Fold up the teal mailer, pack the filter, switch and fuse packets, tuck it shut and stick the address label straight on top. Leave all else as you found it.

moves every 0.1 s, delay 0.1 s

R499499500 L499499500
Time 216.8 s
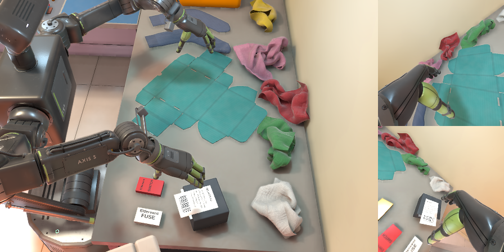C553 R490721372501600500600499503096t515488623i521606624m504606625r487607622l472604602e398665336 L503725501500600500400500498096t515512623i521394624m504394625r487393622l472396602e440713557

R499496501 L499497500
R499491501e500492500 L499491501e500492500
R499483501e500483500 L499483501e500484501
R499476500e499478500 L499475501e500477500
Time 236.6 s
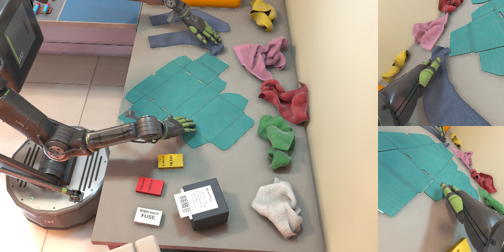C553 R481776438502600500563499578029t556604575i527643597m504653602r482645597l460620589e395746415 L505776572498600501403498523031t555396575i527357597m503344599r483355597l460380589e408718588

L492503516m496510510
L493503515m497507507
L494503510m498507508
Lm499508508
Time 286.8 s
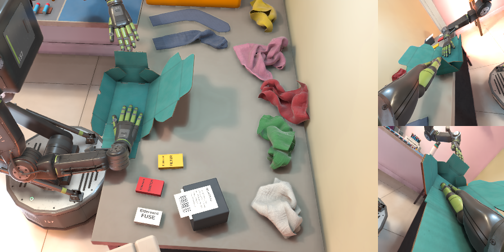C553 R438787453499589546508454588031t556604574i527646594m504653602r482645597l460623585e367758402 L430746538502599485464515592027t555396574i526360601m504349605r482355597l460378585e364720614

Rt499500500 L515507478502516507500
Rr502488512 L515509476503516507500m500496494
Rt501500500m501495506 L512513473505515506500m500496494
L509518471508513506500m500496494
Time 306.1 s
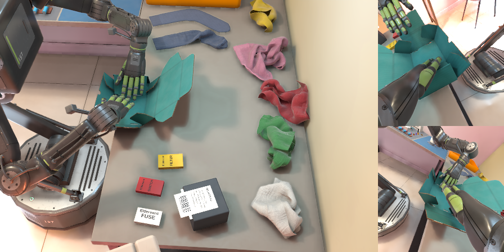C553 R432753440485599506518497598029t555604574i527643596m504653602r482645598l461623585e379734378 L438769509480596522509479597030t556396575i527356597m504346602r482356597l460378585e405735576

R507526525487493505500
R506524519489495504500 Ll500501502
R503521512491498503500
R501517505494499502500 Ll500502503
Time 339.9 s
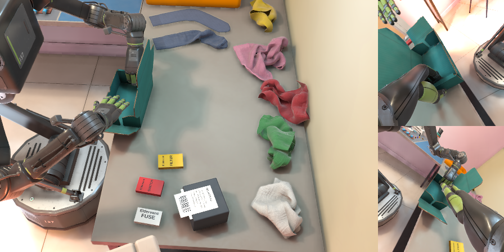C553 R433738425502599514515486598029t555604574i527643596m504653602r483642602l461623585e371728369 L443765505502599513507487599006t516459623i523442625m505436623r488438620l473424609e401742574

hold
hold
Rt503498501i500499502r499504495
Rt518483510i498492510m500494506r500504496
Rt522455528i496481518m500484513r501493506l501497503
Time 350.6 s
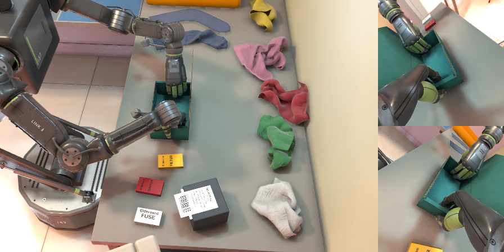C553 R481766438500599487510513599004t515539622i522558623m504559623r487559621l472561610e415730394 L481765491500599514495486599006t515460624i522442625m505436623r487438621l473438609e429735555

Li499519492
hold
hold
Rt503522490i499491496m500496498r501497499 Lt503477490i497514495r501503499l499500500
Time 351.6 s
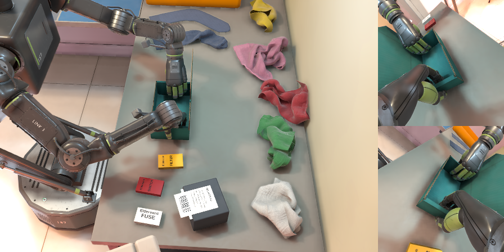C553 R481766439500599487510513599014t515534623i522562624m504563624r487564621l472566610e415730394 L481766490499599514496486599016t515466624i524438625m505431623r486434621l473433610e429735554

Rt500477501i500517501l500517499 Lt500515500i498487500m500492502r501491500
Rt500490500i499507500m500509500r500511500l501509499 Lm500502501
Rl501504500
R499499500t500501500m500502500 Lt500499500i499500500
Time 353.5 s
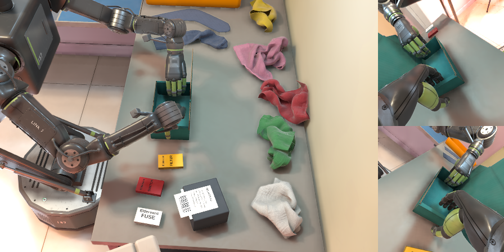C553 R481755440500600500508500600060t515509624i521584626m504584625r487585622l472587610e415729393 L481761491500600503501497600046t515484624i521423625m505423625r487422621l473420610e428736557

R497487518500514501500 L499464502499499500500
R496498522500517502500 L502466508498492499500
R496499524500517502500 L505472515496485499500
R497499525500517501500 L506474518495482498500
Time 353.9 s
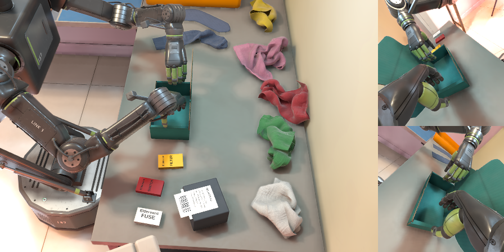C553 R480750447498600501528500596060t515509624i521584626m504584625r487585622l472587610e415728393 L482747493501600499494501600046t515484624i521423625m505423625r487422621l473420610e430732558

R498499525500517501500 L506475518496482498500
R497499523500517501500 L505475518496481499500
R497499523501517501500 L505475517495481499500
R498500524501517501500 L506474516495482498500
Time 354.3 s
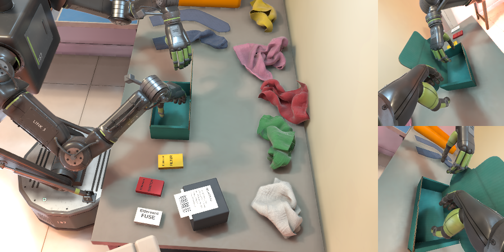C553 R479750458496600501551501586060t515509624i521584626m504584625r487585622l472587610e415731396 L485736500504600493467508594046t515484624i521423625m505423625r487422621l473420610e428731565

R498505523500516501500 L506475516496482498500
R499521517500512501500 L507476513496482498500
R499536509500507501500 L510479510497481499500
R499540503 L515483503498481499500
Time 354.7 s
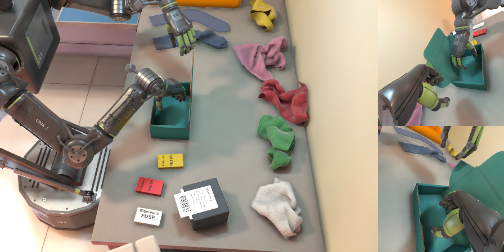C553 R479756466495600503567502574060t515509624i521584626m504584625r487585622l472587610e415735400 L488726507509599488443515581046t515484624i521423626m505423625r487422621l473420610e427730569

R499535500 L520488497499481499500
R499529499 L525493492499481499500
R499522499 L525496490500482499500
R498515499 L515497493500489499500
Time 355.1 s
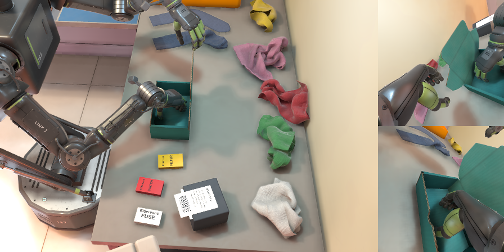C553 R479769467496600504568500573059t515509624i521583625m504583624r487585622l472587610e410741402 L498722505513599489423517561046t515484624i521423625m505423625r487422621l473420610e431727566

Ri500502500
Rm499503502 L502500500
hold
Ri501503500m499504502 L501502500
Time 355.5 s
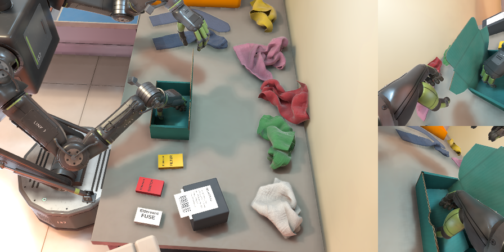C553 R479769467497600504568499573059t515509624i521583625m504582624r487585622l472587610e409742402 L500722504514599490419517556046t515484624i521423626m505423625r487422621l473420610e432726563

Rt501501501m499505502 L500514500
Rm499506503 L500528500500499500500
Rt501501501 L500536499
Ri500501500m499507503 L498536499500498500500
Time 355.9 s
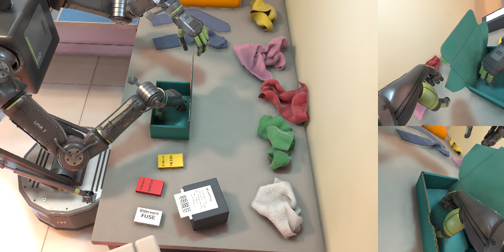C553 R479769467497600503568500574060t515509624i522585625m504582624r487585622l472587610e410742402 L500730504514598490419517556046t515484624i521423626m505423625r487422621l473420610e430730564

Rt501502500i499499500 L490528500
Rm499509503 L481519500
L473510498499500499500
R497514497499500502500m499510503 L470505495498500497500
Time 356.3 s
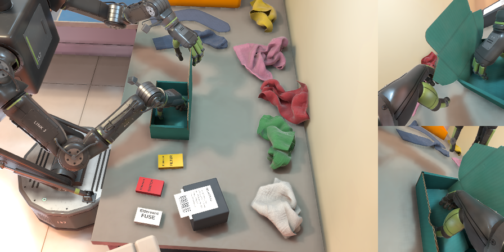C553 R479769467497600503568500574060t515509624i521585625m504582624r487585622l472587610e410742402 L493741504515598490418518554046t515484624i521422626m505423625r487422621l473420610e422739567

L473503488496500493500
Rm499511503 L477503481493500489500
L483503476491500486500i501502500
Rt501503500m500512503 L489503475490500485500
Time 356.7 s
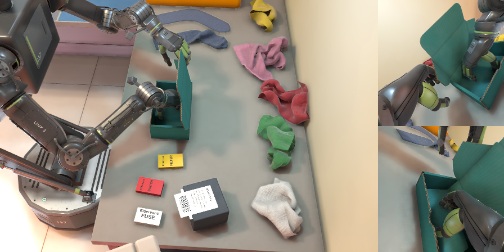C553 R479769467497600503568499574059t515509624i521585625m504582624r487585622l472587610e409742402 L485742499527595483420532551046t515484624i520423626m505423625r487422621l473420610e414745569

L497503474491499484500
Rm500513503 L503504475491497484500
Rt502502501 L509505476492494485500i502499500
Rm499513503 L513505478493492486500
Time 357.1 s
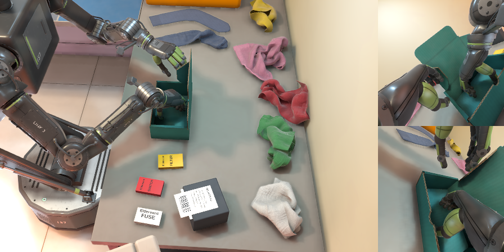C553 R479769467498600503568499574059t515510624i521585625m504583625r487585622l472587610e409742401 L484743489548583472428556542045t515484624i521425625m505423625r487422621l473420610e404755564

L517505480494490488500i501498500e484515465
Rm499513503 L520506483495489490500i500497500m499499500e492509470
Rt502500500 L521505489497493494500i500497500e505500485
Rm499513503 L520504495e514494500
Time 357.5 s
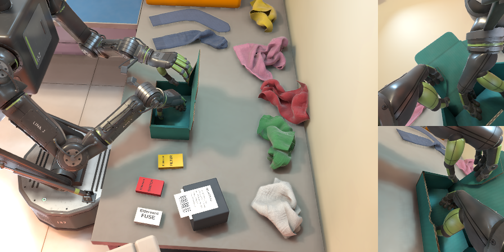C553 R479769467498600503568499574058t515511625i521585625m504584625r487585622l472587610e409742401 L491744481565571474434570527045t515484624i522423625m504424625r487422621l473420610e397761551

Rt502499500 L515502500i500498500e512493504
L505501503i499500500e505496505
Rt501498500m499513502 L489495510502502504500m500497500r500499501e501497517
R498511499 L475491517503505507500e501494530
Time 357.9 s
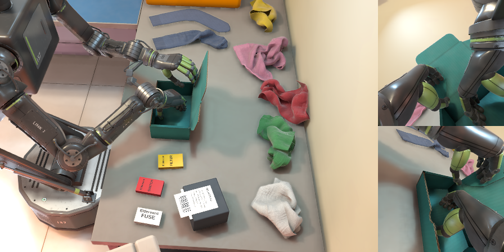C553 R479769467498600504568499574058t515511625i521585625m504584625r487585622l472587610e409742401 L495745481565571474434570526046t515484624i521422625m504424625r488422621l473420610e401759551

R498493499t501497500 L470490522504506510500m500497500
R499472499t501497500 L471491525505507511500m500500501
R500453499t500499500m501502500 L473492526506507512500m500501500
R497448495500500500500t499500500m501491498 L474493526507506513500
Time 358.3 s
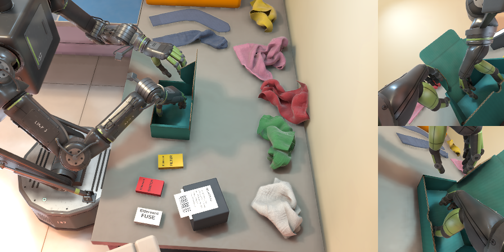C553 R479762467495600503568501574067t516509625i521585625m503596627r487585622l472587610e411740401 L483741491553581474428559537047t515484624i521423625m504421625r487422622l473420610e402756565

R492458480501500497500m501489498 L476493525507505513500
R488470465503500494500 L478494523506505512500
R485480455504501493500 L486496514504503508500
R486485456503501493500
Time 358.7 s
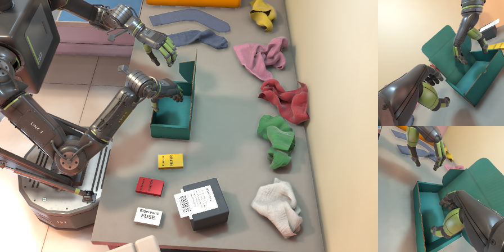C553 R476746457502600506568495573061t515509625i521585625m504585625r487585622l472587610e411734394 L473740501536591478422542547046t515484624i521423625m504422625r487422622l473420610e404748577

R491491472502500495500m500499500
hold
hold
R500499501
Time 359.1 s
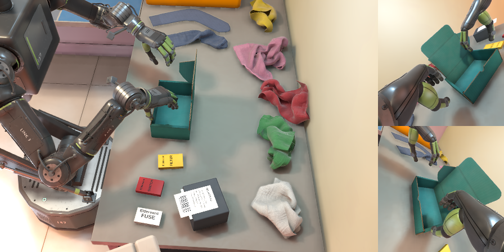C553 R473743447508599508568489573061t515509625i521585625m504584625r487585622l472587610e403734384 L472739501534592479422540547046t515484624i521423625m504422625r487422622l473420610e405747578

hold
hold
L498499501
R499499499 L497499501
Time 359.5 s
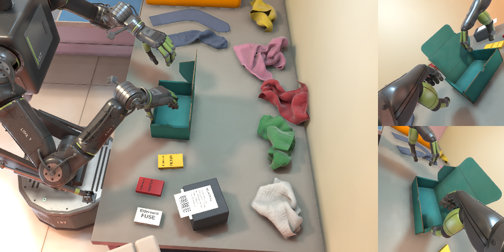C553 R473743447507599508568489573061t515509625i521585625m504584625r487585622l472587610e403734384 L472739501534592479422540547046t515484624i521423625m504422625r487422622l473420610e405747579

hold
hold
hold
R504491489500501500500t500504500i500495500m500495500r500495500l500496500 L493500495504505505500t500507500i500493500m500493500r500494500l500495500
R509482479501502499500 L487501489507510510500
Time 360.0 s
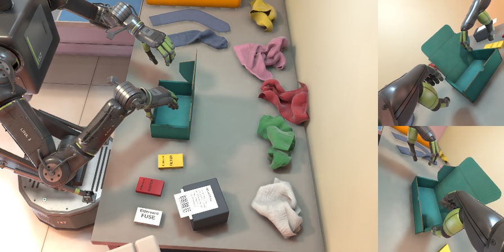C553 R473743446507599508568489573061t515509625i521585625m504584625r487585622l472587610e403734384 L472739501534591479422540547046t515484624i521423625m504422625r487422622l473420610e405747579

R511478474502502498500t500504500i500495500m500495500r500495500 L487502483508512511500l500495500
R511479474502502498500t500504500i500496500m500497500r500497500l500497499 L489504478509513511500
R511478474501502498500t499500500i501500500m500499500 L495505470509514510500
R511478475501502499500t500509499i500495500m500497499 L502507464508514509500
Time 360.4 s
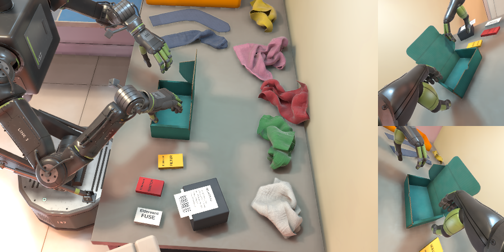C553 R478735437510599510570486571050t515513625i521579625m504579625r487579622l472582610e403730381 L467741495517597486426522564060t515490624i521416625m504416625r487416622l473413610e414743574

R511479476501503499500t500502500i500499500m500499500 L512509460507512508500
R512479477501504498500t501510499i500495500m500497500 L520510459505510508500
R516482483501507498500t500498500i500501500m500501500 L526510460504508508500
R519487491501510499500i500502500m500501500 L528512463503506506500
